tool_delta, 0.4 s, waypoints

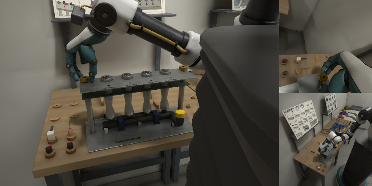R -156 200 520, 0 100 1, -90 0 44, 28, tips 15 25 124, 24 69 126, 6 68 126, -10 40 61, -21 39 55. Base. Camera 393, -1 44 90, 100 2 0

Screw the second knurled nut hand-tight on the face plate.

R500500500500501402501t501500500i500499500m501500500r500500503l501499503 B500500500
